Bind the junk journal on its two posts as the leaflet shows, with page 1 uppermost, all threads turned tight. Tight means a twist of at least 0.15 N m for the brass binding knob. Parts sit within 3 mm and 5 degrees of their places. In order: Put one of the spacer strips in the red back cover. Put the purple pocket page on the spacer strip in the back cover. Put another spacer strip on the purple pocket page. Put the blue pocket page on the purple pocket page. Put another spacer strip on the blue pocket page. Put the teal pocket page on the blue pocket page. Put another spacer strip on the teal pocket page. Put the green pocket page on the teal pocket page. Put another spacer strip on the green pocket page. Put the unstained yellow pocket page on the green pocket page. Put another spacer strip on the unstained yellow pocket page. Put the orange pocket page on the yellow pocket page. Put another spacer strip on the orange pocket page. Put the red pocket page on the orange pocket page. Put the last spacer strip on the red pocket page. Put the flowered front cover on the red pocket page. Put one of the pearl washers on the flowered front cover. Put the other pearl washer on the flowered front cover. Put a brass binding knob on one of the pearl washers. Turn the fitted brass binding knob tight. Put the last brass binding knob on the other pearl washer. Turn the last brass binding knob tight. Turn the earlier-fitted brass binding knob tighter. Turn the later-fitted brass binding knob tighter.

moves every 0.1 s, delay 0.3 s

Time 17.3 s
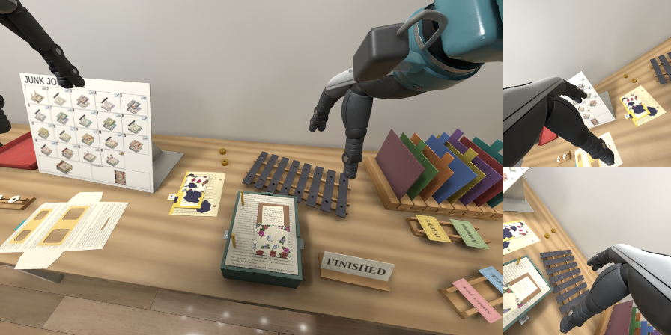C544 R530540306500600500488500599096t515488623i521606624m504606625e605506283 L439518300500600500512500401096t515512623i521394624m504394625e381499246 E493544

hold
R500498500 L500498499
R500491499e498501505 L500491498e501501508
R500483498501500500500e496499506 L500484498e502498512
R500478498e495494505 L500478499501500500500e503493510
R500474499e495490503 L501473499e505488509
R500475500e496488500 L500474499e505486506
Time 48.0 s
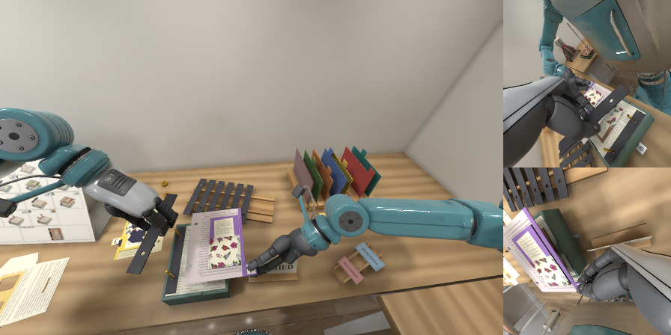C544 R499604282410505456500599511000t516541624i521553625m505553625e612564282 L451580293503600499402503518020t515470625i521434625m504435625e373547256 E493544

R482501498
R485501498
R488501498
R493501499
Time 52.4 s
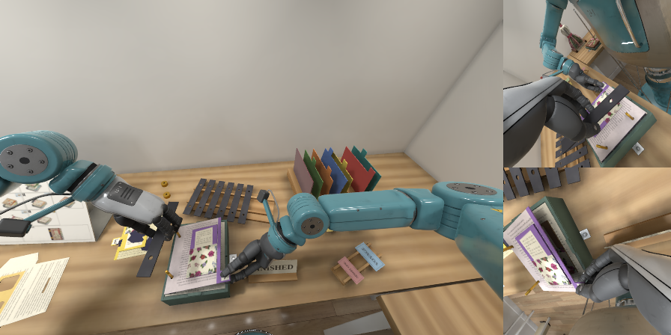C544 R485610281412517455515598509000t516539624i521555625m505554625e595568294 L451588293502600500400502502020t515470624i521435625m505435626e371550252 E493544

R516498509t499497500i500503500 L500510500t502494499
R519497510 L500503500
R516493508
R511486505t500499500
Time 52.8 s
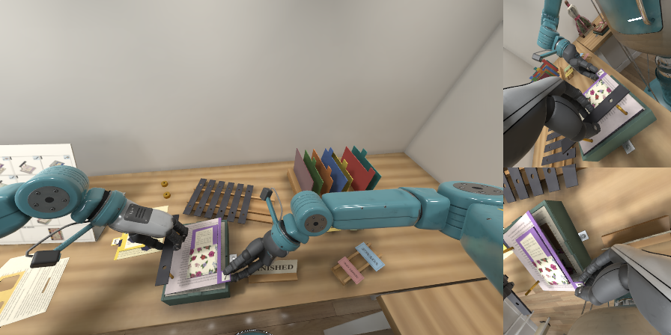C544 R488609282412517455515598509010t516535624i521560625m505559625e598567293 L451601293502600500401502488020t515470624i521435625m505435626e370554248 E493544

R507474504
R505467508502498500500i500499500
R508472524508491501500 L500500500
R511481542514485502500
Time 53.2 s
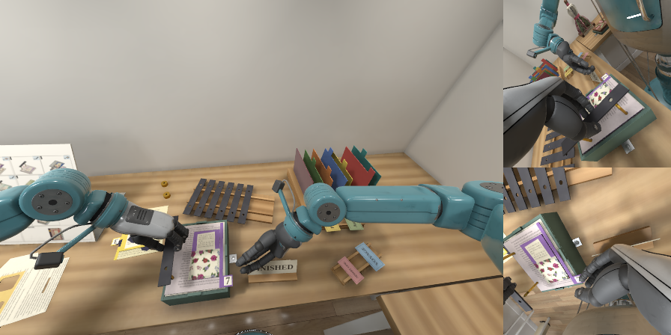C544 R494606285412517455515598509012t515534624i521561625m505561625e604564290 L451602293502600500401502488020t516471625i521435625m505436626e370554248 E493544

R514488553518480502500e492486510
R516491557520477502500e488487512
R517492556521477502500
R518492553522477502500
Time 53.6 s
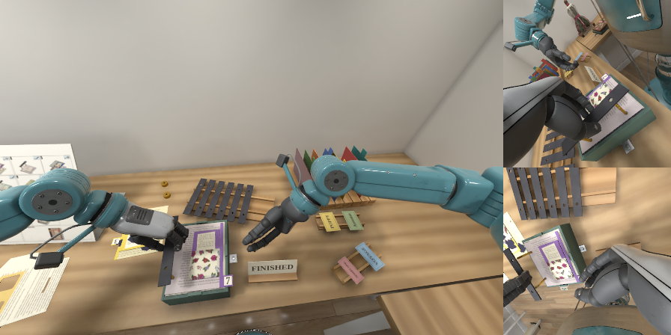C544 R498594295418522447512597522012t515533624i521560625m505561625e604557292 L451602293502600500401502489020t516471625i521435625m505436626e370554248 E493544

R519492549522476502500
R519492546522476502500
R520493544522477502500
R521492541522477502500
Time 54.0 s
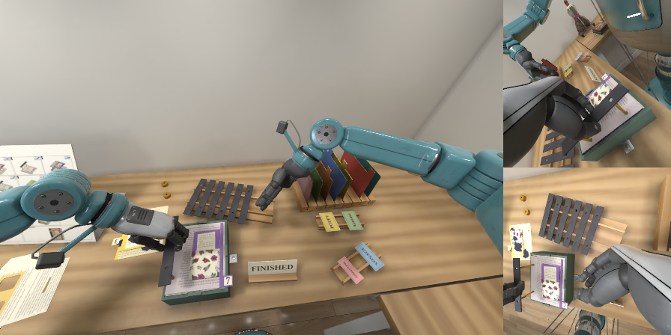C544 R507592318438539432497586551012t515533624i521560625m505561625e599553297 L451603293502600500401502489020t516471625i521435625m505436626e370554248 E493544

R522492538522477502500 Lt499494498
R522492535522477502500
R523493531522477502500
R524492528522476502500
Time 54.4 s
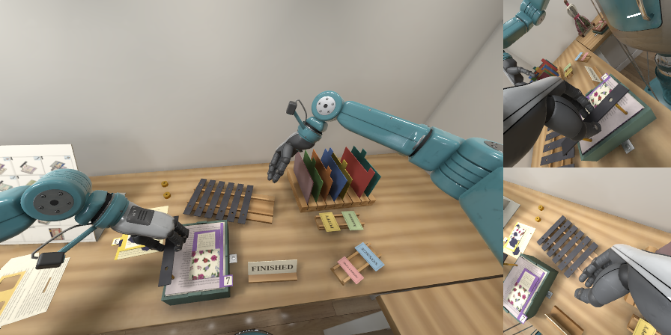C544 R516589337461559430473565571012t515533624i521560625m505561625e593550302 L451603293502600500401502489020t516471625i521435625m505436626e370554248 E493544

R525493526522476502500e501491501
R526492524522476502500
R527493520522477502500
R528493517522477502500
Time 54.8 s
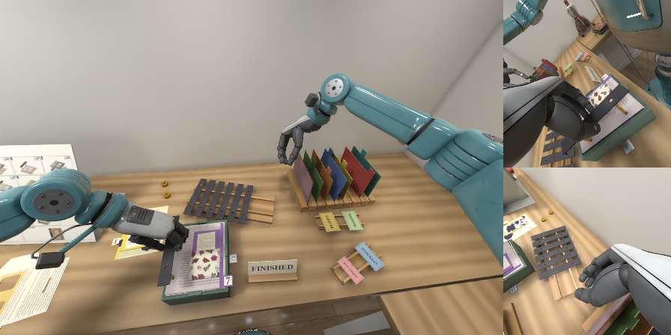C544 R527586352481579442446540574012t515533624i521560625m505561625e590548303 L451603293502600500401502489020t515471624i521435625m505436626e370554248 E493544

R530493515522477501500
R530493512522476501500
R531494509521476502500
R532495507521477502500
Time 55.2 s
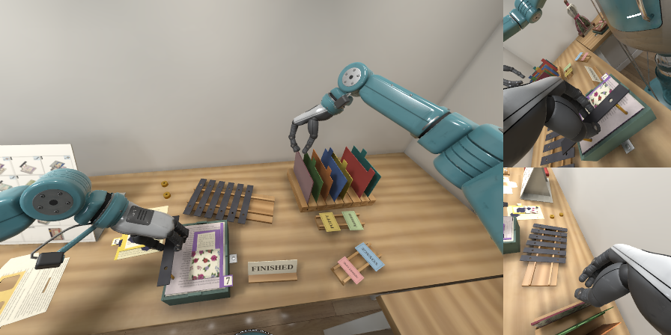C544 R539584362494594467421516559012t515533624i521560625m505561625e593545302 L451602293502600500401502489020t515471624i521435625m505436626e370554248 E493544

R533495504521477502500
R534495501521476502500 Lt501494499i500503499m500503498
R534495499521477502500
R533497498520479501500
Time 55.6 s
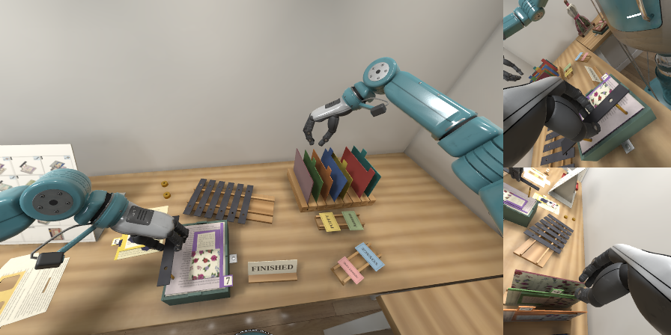C544 R553581367498600497405499531012t515533624i521560625m505561625e599546298 L451602293502600500401502489020t515471624i521435625m505436626e370554248 E493544

R524508499515484501500
R514519501509490500500e506506493
R505522503504495500500
R501518503
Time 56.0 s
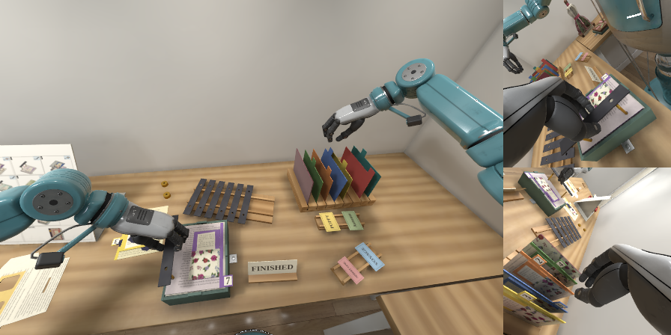C544 R567579368491596526400492497012t515533624i521560625m505561625e607548292 L451602293502600500401502489020t515471624i521435625m505436625e370554248 E493544

R499511502
hold
hold
hold
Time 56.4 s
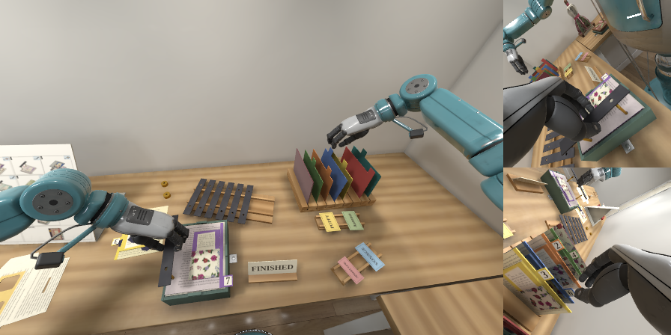C544 R570587369488594533401492487012t515533624i521560625m505561625e608551291 L451602293502600500401502489020t515471624i521435625m505436625e370554248 E493544

L500502500501502499500
L500504500501504499500
L500504500500505499500
L500504500500505500500
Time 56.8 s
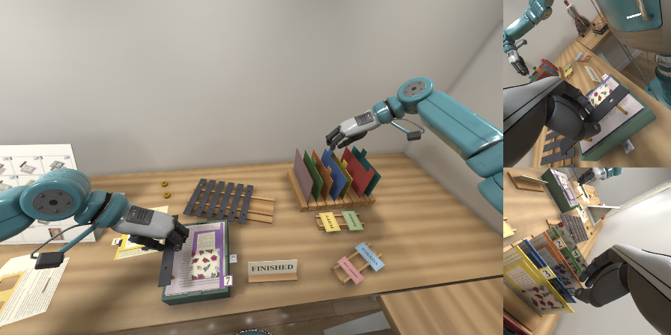C544 R570588369488594533401492487012t515533624i521560625m505561625e608552291 L451602293503600500401502489020t515471624i521435625m505436625e370554248 E493544

L500502500500503500500
hold
hold
L500500500
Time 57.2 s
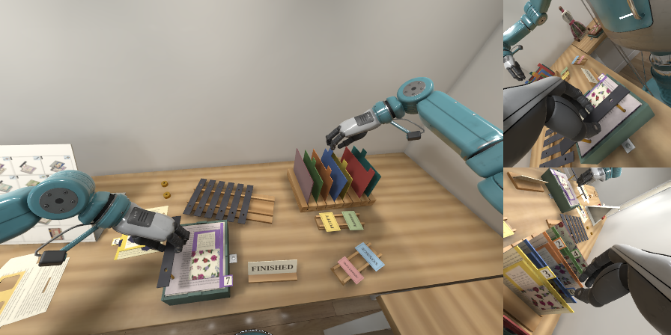C544 R570588369488594533401492487012t515533624i521560625m505561625e608552291 L451604293503600500400503496020t515471624i521435625m505436625e371555248 E493544

hold
L500501499
L500502499
L500503500
L500503500
L501502500
L501501500
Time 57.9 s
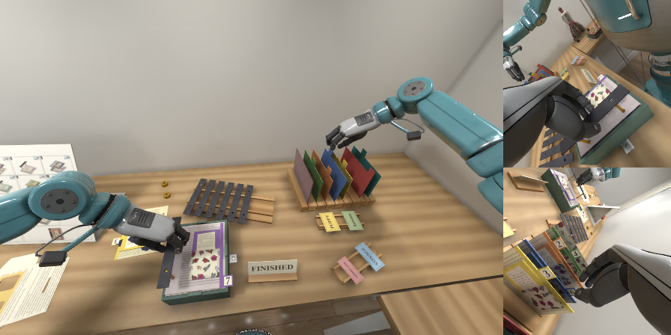C544 R570588369488594533401492487012t515533624i521560625m505561625e608552291 L451604293504600500400504496020t515471624i521435625m505436625e371556248 E493544

L500501500
L499501501
L499501500
hold
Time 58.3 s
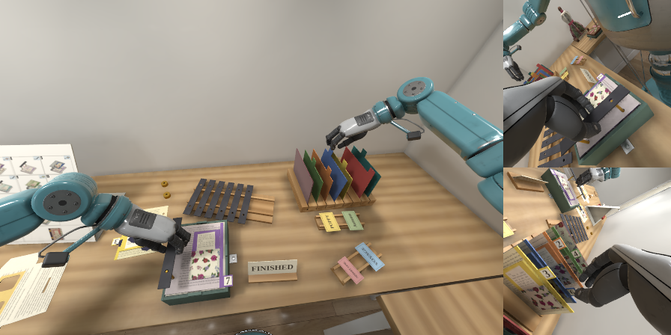C544 R570588369488594533401492487012t515533624i521560625m505561625e608552291 L451605293504600500400504496020t515471624i521435625m505436625e371556248 E493544

L500500499
hold
L500501500
hold
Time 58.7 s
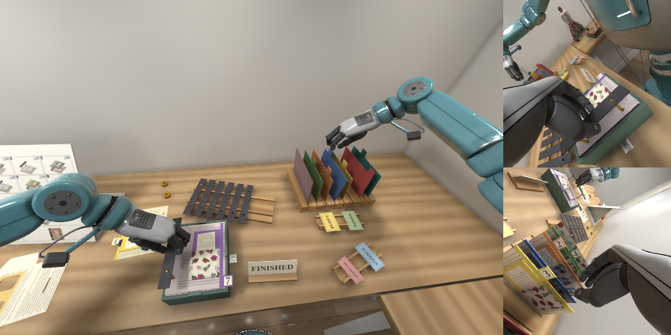C544 R570588369488594533401492487012t515533624i521560625m505561625e608552291 L451606293504600500400504496020t515471624i521435625m505436625e371556248 E493544

hold
hold
R499505501 L501502501
R498510503 L501504501
R497514505 L500506500
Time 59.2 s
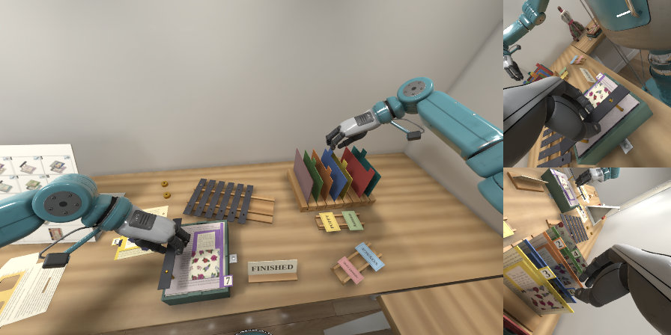C544 R570588369488594533401492487012t515533624i521560625m505561625e608552291 L451606293504600500400504496020t515471624i521435625m505436625e371556248 E493544

R498515505 L500507500
R498514505 L500510500
R498511504 L500513500
R500506502 L500514500
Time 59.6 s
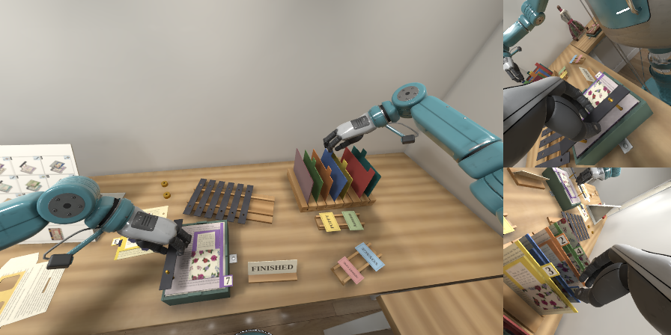C544 R569592371488594533401492487012t515533624i521560625m505561625e606553292 L451608293504600500400504496020t515471624i521435625m505436625e371557248 E493544

R500502501 L500512500e500501500
L500507500
hold
hold
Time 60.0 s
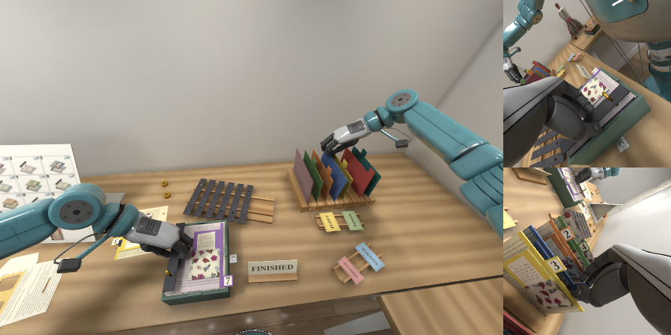C544 R569596372488594533401492487012t515533624i521560625m505561625e604555293 L451613293504600500400504496020t515471624i521435625m505436625e372559248 E493544

hold
Rt500505500i500496500m499495500 Lt500497500i500501500m500501500
R501500500 Lt501500500i500501500m500501500
Rt500505500i500495500m500495500 Lt500501500i500499500m500499500
Rt500504500i500495500m500495500 Lt500501500i500498500m500498500
Rt500504500i500495500m500495500 Lt500502500i500497500m500497500
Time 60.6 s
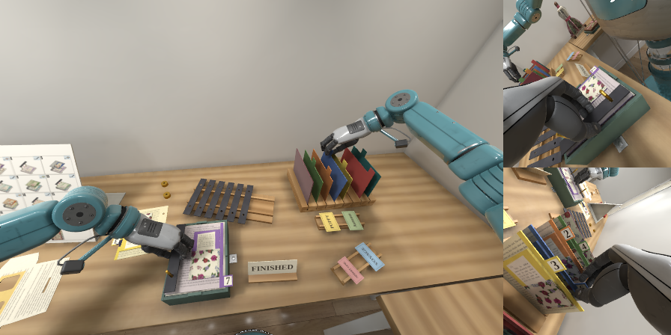C544 R569596372488594533401492487010t515534624i521559625m504559625e604555293 L451614293504600500400504496021t515471625i521435625m505436625e372559248 E493544

Rt500504500i500495500m500496500 Lt500503500i500497500m500497500
Rt500503499i500498499m500499499 Lt500505500i500496500m500495500
Rt501509496i499496497m501498498
Rt501513494i499493496m501497497
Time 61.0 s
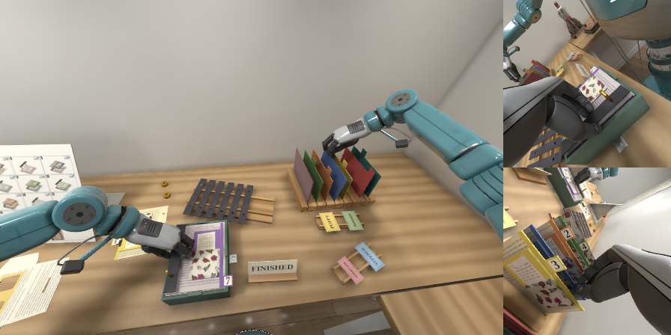C544 R569596372488594533401492487000t515539625i521554626m504553626e604555293 L451614293504600500400504496025t516473625i521433625m505434625e372559248 E493544

hold
Rt501511496m500496498
L500499500
R501500500 L500496500
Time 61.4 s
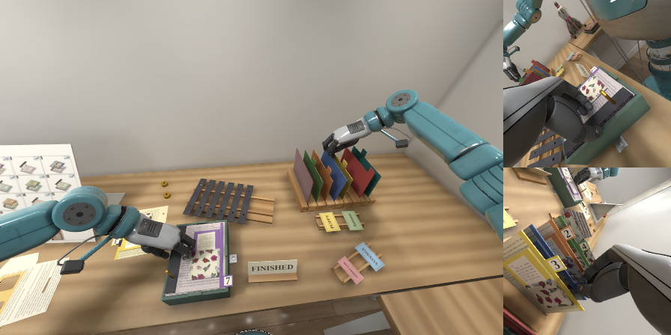C544 R569596372488594533401492487000t515541624i521553625m505553625e604555293 L451614293504600500400504496034t516478625i521429625m505429625e372559248 E493544

L500493500m499500500
R500498500 L500485500
R500494500 L500473500
R501487500 L503465505
R501480500 L509464514500501500500
